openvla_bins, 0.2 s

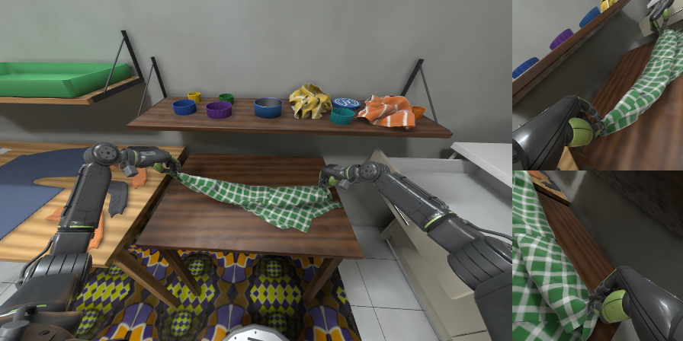R 283 63 731, -11 64 76, -51 -69 51, 0, tips 15 38 124, 22 50 125, 4 50 125, -13 47 122, -28 49 109. L -326 12 668, 16 61 78, -61 68 -41, 0, tips 21 -55 120, 20 -69 125, 4 -43 122, -13 -54 121, -28 -56 109. Base. Head 10 40. Camera 1342, 0 -76 -65

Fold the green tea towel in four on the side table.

129 129 131 127 130 128 0 128 128 128 128 128 128 128 128 128 128 128 128 128 128 128 128 128 130 128 128 128 0 128 128 128 128 128 128 128 128 128 128 128 128 128 128 128 128 128 128 128 128
